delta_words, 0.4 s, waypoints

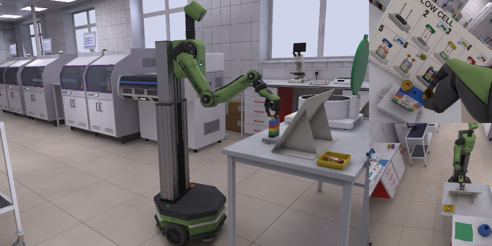R 449 308 1526, 0 100 0, 74 0 -67, 10, tips 15 29 124, 16 62 125, 7 45 63, -10 42 56. Base. Camera 456, -1 22 98, 100 4 0

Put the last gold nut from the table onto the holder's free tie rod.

R right 1 down 12 tipaway 0 close 10t501513496i502488496m500500500r500500500 B500500500
